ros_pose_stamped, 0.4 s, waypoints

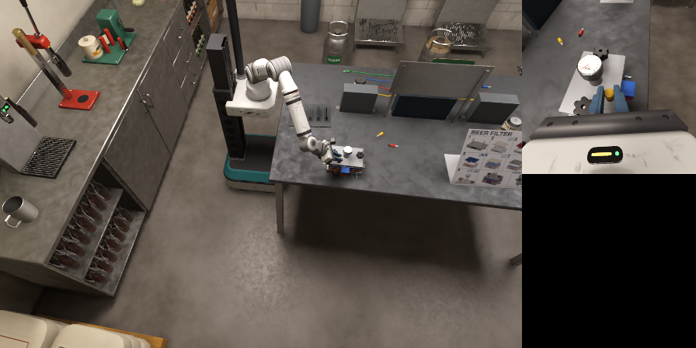R 554 -479 118, 75 17 -64, 23 -97 1, 17. Base. Camera 376 -1452 1493, -13 51 -85, 99 14 -6
pose: {position: {x: 0.5538, y: -0.4789, z: 0.1183}, orientation: {x: -0.901, y: -0.106, z: -0.419, w: 0.046}}
gripper: {position: 0.0169}
base: {forward: 0.0000, left: 0.0000, turn_left: 0.000}

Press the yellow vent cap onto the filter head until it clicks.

pose: {position: {x: 0.5539, y: -0.4790, z: 0.1145}, orientation: {x: -0.901, y: -0.106, z: -0.418, w: 0.046}}
gripper: {position: 0.0000}
base: {forward: 0.0002, left: 0.0000, turn_left: 0.000}
